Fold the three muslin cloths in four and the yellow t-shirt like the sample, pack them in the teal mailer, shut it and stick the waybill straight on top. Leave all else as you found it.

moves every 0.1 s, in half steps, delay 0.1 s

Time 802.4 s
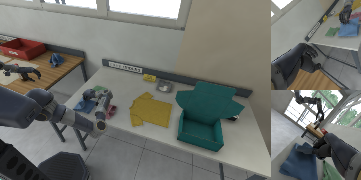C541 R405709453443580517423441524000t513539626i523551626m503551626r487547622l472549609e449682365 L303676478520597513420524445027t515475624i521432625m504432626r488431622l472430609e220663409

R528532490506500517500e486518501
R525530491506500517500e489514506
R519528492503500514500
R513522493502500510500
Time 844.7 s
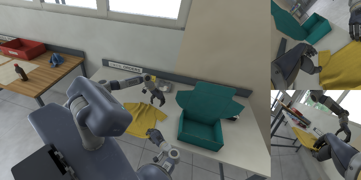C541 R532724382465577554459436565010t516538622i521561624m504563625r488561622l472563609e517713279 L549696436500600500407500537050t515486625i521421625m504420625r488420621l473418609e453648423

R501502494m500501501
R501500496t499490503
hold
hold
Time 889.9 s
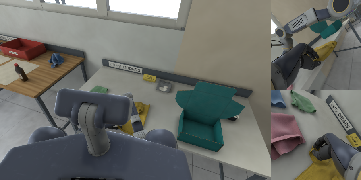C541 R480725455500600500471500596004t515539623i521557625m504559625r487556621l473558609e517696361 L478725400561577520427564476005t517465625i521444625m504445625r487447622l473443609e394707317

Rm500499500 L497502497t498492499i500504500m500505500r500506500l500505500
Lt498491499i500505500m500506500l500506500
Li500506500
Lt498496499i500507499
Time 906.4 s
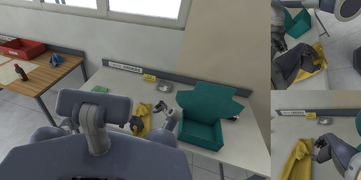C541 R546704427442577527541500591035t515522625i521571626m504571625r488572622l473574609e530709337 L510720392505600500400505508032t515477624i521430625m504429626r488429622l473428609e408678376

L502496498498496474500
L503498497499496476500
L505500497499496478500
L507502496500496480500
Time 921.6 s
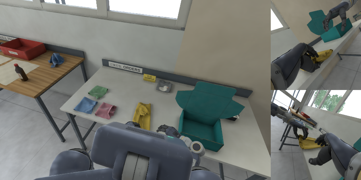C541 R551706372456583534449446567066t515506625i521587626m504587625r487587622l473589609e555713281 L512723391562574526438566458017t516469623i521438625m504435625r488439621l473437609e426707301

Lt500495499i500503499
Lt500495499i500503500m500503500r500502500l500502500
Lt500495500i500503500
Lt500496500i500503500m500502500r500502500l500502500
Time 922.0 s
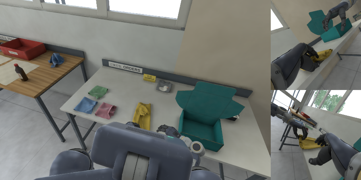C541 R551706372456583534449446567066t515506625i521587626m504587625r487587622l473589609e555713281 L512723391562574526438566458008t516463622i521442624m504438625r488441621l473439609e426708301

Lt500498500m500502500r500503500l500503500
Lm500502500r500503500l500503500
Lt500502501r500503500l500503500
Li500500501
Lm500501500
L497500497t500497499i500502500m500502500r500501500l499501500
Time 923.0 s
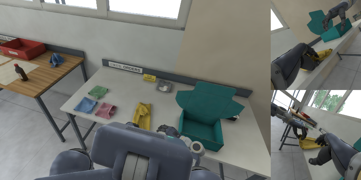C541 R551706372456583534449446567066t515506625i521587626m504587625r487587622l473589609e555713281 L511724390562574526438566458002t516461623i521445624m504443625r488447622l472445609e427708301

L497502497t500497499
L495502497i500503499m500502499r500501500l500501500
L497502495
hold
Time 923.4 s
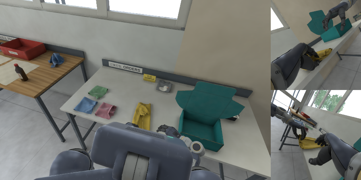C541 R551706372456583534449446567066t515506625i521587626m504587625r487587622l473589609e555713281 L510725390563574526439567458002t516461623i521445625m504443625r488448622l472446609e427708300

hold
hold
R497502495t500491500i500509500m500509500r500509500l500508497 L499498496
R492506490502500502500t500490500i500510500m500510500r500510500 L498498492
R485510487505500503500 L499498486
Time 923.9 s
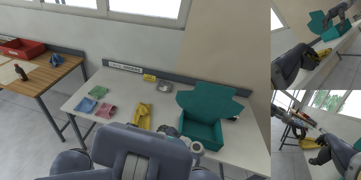C541 R551707372456583535449445567074t515502625i521591626m504591626r487591622l473593608e555713279 L510725389563574526439567458001t516461623i521446624m504444624r488448622l472446609e427708299

R482514485505500505500 L498498482
R478516484505500505500 L498498482
R476520485507500505500 L499500484
R475522487507500505500 L498500482
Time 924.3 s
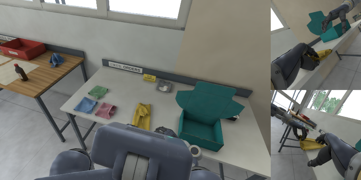C541 R546710369454580538451441564085t515496625i521597626m504596625r487597622l473597606e553712270 L510725386563574526439567458001t516461623i521446624m504444624r488448622l472446609e428709295

R475522489507500505500 L498498482
R478522493508500507500 L498498482
R479522496508500507500 L498500482
R477522499505500505500 L499498486
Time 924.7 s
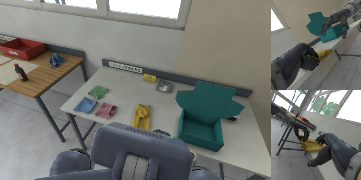C541 R542714368451576542453436561085t515496625i521597626m504596625r487597622l473597606e552711265 L509725383563574526439567458001t516461623i521446624m504444624r488448622l472446609e428709292

R478520503505500503500 L500498490
R481520506 L499500494
R479520509
R480522511
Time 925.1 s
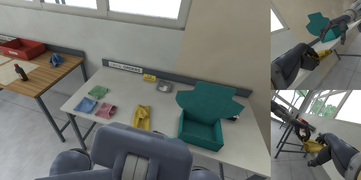C541 R536719369449574544455433559085t515496625i521597626m504596625r487597622l473597606e553711262 L509725381563574525439567458001t516461623i521446624m504444624r488448622l472446609e427708290

R483522514
R485518514
R487516513
R490512510
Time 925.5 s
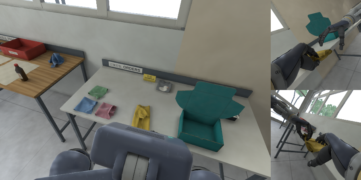C541 R533724372449574544455433559085t515496625i521597626m504596625r487597622l473597606e554711263 L509725381563574525439567458001t516461623i521446624m504444624r488448622l472446609e427708290

R493506508
R497502503
hold
hold
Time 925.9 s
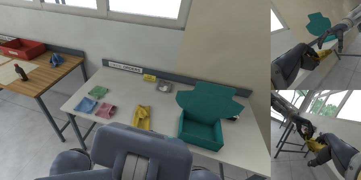C541 R531726374449574544455433559085t515496625i521597626m504596625r487597622l473597606e554711264 L509725381563574525439567458001t516461623i521446624m504444624r488448622l472446609e427708291

R497500503
R493500508
R486498511
R481498514
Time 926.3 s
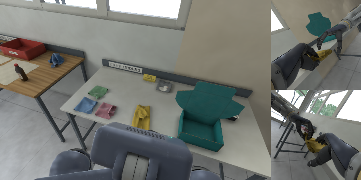C541 R530726375449574544455433559085t515496625i521597626m504596625r487597622l473597606e554711265 L509725381563574525439567458001t516461623i521446624m504444624r488448622l472446609e427708291

R481500516
R483500518
R482498518
R481496516
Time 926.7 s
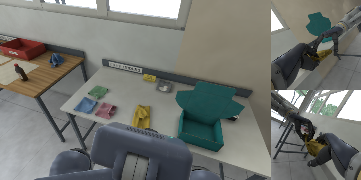C541 R525726380449574544455433559085t515496625i521597626m504596625r487597622l473597606e555712269 L509725381563574525439567458001t516461623i521446624m504444624r488448622l472446609e427708291

R481494516
R483494516
R487494513
R490494508
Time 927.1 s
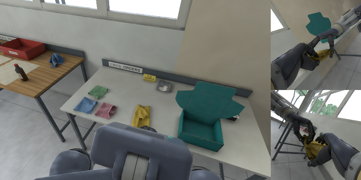C541 R522725383449574544455433559085t515496625i521597626m504596625r487597622l473597606e556712271 L509725381563574525439567458001t516461623i521446624m504444624r488448622l472446609e427708290

hold
hold
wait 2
R502498498t500508500i500493500m500492500r500493500l500493503
R503496495t500511500i500489500m500488500r500489500l500490503
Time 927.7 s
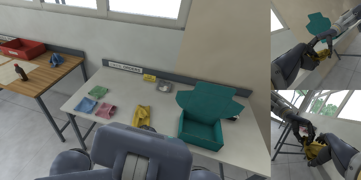C541 R521724384449574544455433559085t515496625i521597626m504596625r487597622l473597606e556712272 L509725381563574525439567458001t516461623i521446624m504444624r488448622l472446609e427708290

R503494495t500511500i500490500m500488500r500489500l500489503
R503494495t500510500i500490500m500488500r500489500
R503494495t500509500i500491500m500495500r500496500l500495500
R503494495t500503500i500497500m500495500r500495500l500496500
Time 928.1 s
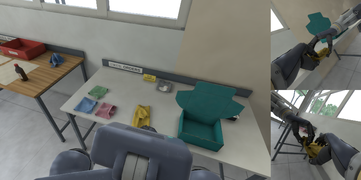C541 R522724384449574544455433559061t515508625i521585626m504583625r488585622l473586609e556712272 L509725381563574525439567458001t516461623i521446624m504444624r488448622l472446609e427708290

R503494493t500502500i500497500r500497500l500496500
R503494493t500499500m500499500r500494500l499496500
R503494495t500504499i500496499m500499499r500493500l500494500
R503494495t500502500i500499500m500499500r500500499l499500500
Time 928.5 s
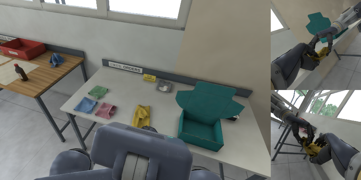C541 R522723383449574544455433559052t515512625i521579626m504579625r488579622l473581609e556712271 L509725381563574525439567458001t516461623i521446624m504444624r488448622l472446609e427708290

R503494495t500504500i500498500m500498500r500496500l500496500
R503494495t500501500i500501500m500500501r500503500l500503500
R503498495m500501500r500502500
R503502495m500501500
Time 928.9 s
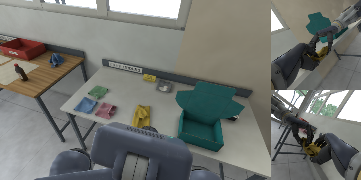C541 R523722382449574544455433559047t515516625i521577626m504577625r488575622l472577609e556712271 L509725381563574525439567458001t516461623i521446624m504444624r488448622l472446609e427708290

hold
hold
hold
R501500496t500509500i500492500m500491500r500492500l500493500
R503500495t500512500i500488500m500488500r500488500l500489500
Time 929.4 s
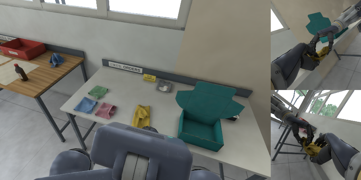C541 R523722382449574544455433559045t515517624i521577625m504577625r487577622l473579609e556712270 L509725381563574525439567458001t516461623i521446624m504444624r488448622l472446609e427708290

R503500495t500512500i500488500m500488500r500488500l500489500
R503502495t500501500i500499500m500499500r500494500
R503502493t500505499i500498499m500498499r500495500l500494500
R503502493t500503500i500497500m500497500r500497500l500497500
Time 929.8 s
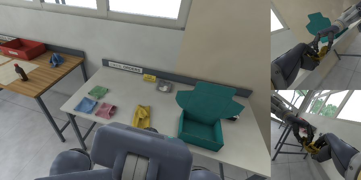C541 R524722381449574544455433559027t515526624i521568625m504568625r487566622l473569609e555712270 L509725381563574525439567458001t516461623i521446624m504444624r488448622l472446609e427708290

Rr500498500
R503502495
R503502495t500503500r500496500l500496500
R503502495t500508498i500497499m500498499l500495500
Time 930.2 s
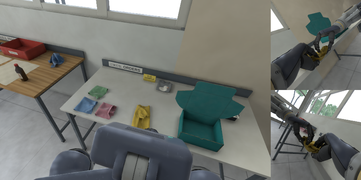C541 R525723380449574544455433559019t515530624i521564625m504564625r487564622l473566610e555712269 L509725381563574525439567458001t516461623i521446624m504444624r488448622l472446609e427708290

R503502495t501511497i500495499m500497499r500496500
R503500495t500507498i500496499r500497500l500497500
R501500496t500501500i500499500
Rt500497501r500498500l500498500
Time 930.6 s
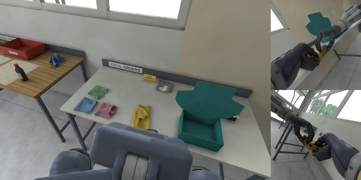C541 R525723379449574544455433559007t516539622i521560624m504561624r487558622l473561610e555712268 L509725381563574525439567458001t516461623i521446624m504444624r488448622l472446609e427708290

Ri500501500
Rt500497501i500501500
Rm500500501
Rt500501500
R502500498t500505499i500498500m500498500
R503500495i500497499r500499500l500499500
R503502495t500505499m500498499
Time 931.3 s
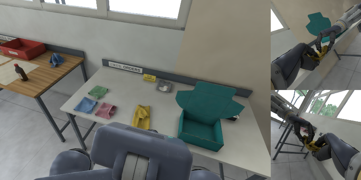C541 R525724379449574544455433559008t516538623i521560625m504560625r487557622l473559609e555712268 L509725381563574525439567458001t516461623i521446624m504444624r488448622l472446609e427708290

Ri500497499m500498499r500498500
R501502496i500498500l500499500
R503502495m500499500
R503502495t500502499m500499500
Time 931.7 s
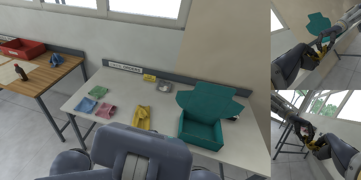C541 R525724379449574544455433559004t515540623i521559624m504559624r487556622l473558609e555712267 L509725381563574525439567458001t516461623i521446624m504444624r488448622l472446609e427708290

Rt500503499i500498500l499499500
Rm500498500r500499500
hold
Rl500499500
Ri500497499r500499500
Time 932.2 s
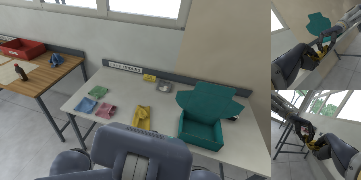C541 R526724378449574544455433559003t515540623i521558625m504558625r487554622l472556609e555712267 L509725381563574525439567458001t516461623i521446624m504444624r488448622l472446609e427708290

Rt500504499
hold
L500498498
R500496498498500500500m500498499l500499500 L500494498500498500500
R500492500r500499500 L500490500498498502500
R500486502496500499500 L500488500497498503500
R501482504494500499500 L500484500494496501500
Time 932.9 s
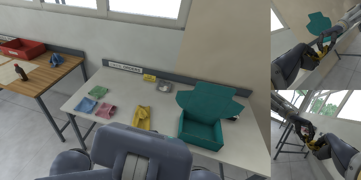C541 R526723379449575543455435561003t515540623i521558625m504558625r487554622l472555609e555712268 L509723381562575525439565456001t516461623i521446624m504444624r488448622l472446609e425708291

R499478504494500499500 L498480502492496502500
R499476506494500499500 L501476504493496504500
R500476508492500500500 L501476506495496503500
R502474508492502500500 L502474508495494503500
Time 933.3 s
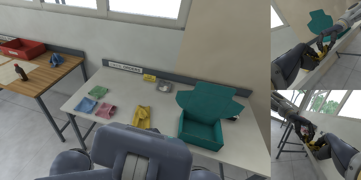C541 R526719380449577539455438564003t515540623i521558625m504557625r487553622l472555609e555712271 L509719382559577523439562451001t516461623i521446624m504444624r488448622l472446609e423707293

R502472510492502500500 L502472508493494504500
R501470512489504498500 L500470510491496504500
R501468514489504498500 L501468512489496505500
R501468514489504498500 L501468514489494505500
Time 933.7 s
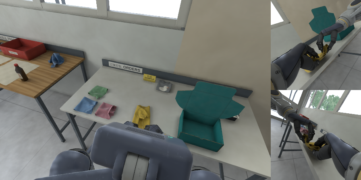C541 R526712383451580534456444570003t515540623i521558625m504557625r487553622l472555609e556713278 L509712385556581519439556444001t516461623i521446624m504444624r488448622l472446609e422706300

R503466516489506498500 L501468516491494504500
R504468518489506498500 L502468518491494504500
R502470520487506499500 L502470520491494504500
R503470522487506499500 L503472522489494505500
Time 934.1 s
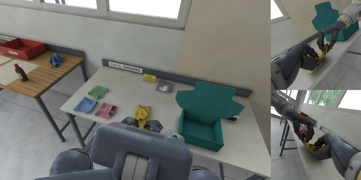C541 R527706387453584528458451576003t515540623i521558625m504557625r487553622l472555609e557712287 L510706389552584515440549437001t516461623i521446624m504444624r488448622l472446609e420703310

R503472522487504499500 L503472522489494505500
R503474524487504499500 L503474524488494503500
R506474525487506499500 L504476526488494503500
R506474525489506498500 L504476526489494505500
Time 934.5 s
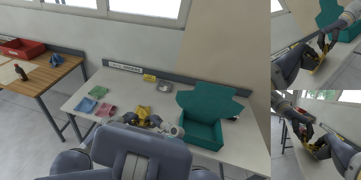C541 R528700393455587522461459582003t515540623i521558625m504557625r487553622l472555609e558710298 L510700395549586510441541430001t516461623i521446624m504444624r488448622l472446609e419698322

R503478524489506498500 L503478524491496504500
R502482520492504500500 L502482520492496502500
R503488514494502499500 L501486516494496501500
R504492509496502499500 L502490508496498501500e495482524
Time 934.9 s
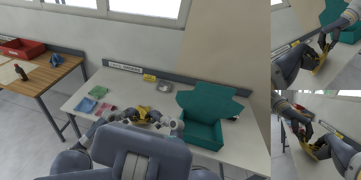C541 R528697397456588517463465586003t515540623i521558625m504557625r487553622l472555609e558708305 L511697399547588506443536426001t516461623i521446624m504444624r488448622l472446609e419694329

L500496502e495488513
Le499496504
hold
hold
L500498498500500502500
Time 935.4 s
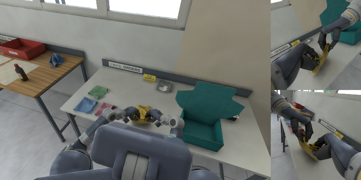C541 R528696398456588516464466587003t515540623i521558625m504557625r487553622l472555609e558707307 L511696400547588505443535425001t516461623i521446624m504444624r488448622l472446609e418692331

hold
hold
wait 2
B505500500
B516500500
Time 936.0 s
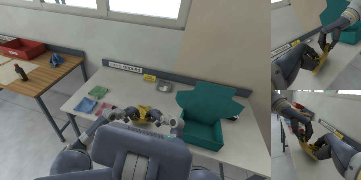C541 R528696398456588517464466587003t515540623i521558625m504557625r487553622l472555609e558707308 L511696400547588505443534425001t516461623i521446624m504444624r488448622l472446609e418692332

R500500502 B529501500
B539501500
B545501500
B545501500
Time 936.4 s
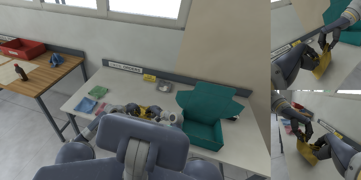C541 R529696409456588517464466587003t515540623i521558625m504557625r487553622l472555609e559707318 L512696411547588505443534425001t516461623i521446624m504444624r488448622l472446609e419692343

B540501500
B530500500
B517500500
hold
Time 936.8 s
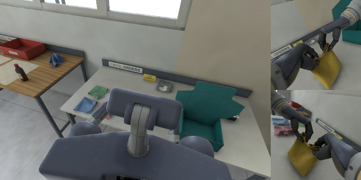C541 R531697427456588516464466587003t515540623i521558625m504557625r487553622l472555609e561707335 L514697430547588505443534425001t516461623i521446624m504444624r488448622l472446609e421692360

L500496492
hold
hold
hold
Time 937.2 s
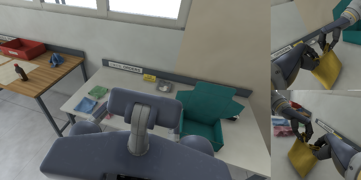C541 R531696427456588517464466587003t515540623i521558625m504557625r487553622l472555609e561708336 L514696429547588505443534426001t516461623i521446624m504444624r488448622l472446609e421692361

hold
hold
hold
hold
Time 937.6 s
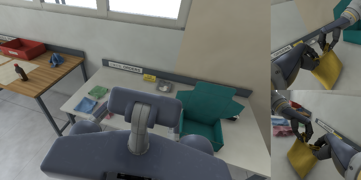C541 R532696428456588516464466587003t515540623i521558625m504557625r487553622l472555609e561707337 L514696430547588505443534425001t516461623i521446624m504444624r488448622l472446609e421692361

hold
R500500502498502500500 L500500502498498500500
R501500506494504499500 L503500505494496501500
R504502509491506498500 L504502509493496504500
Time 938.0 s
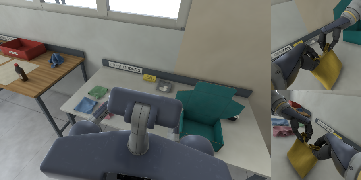C541 R532696428456589516465467588003t515540623i521558625m504557625r487553622l472555609e561707338 L514696431546589504444533424001t516461623i521446624m504444624r488448622l472446609e421691362

R505504513489506498500 L503504514489494505500
R506508517485508499500 L504506518487490505500
R506508519484510500500 L504508520485490507500
R504510520483512498500 L504510518485490507500
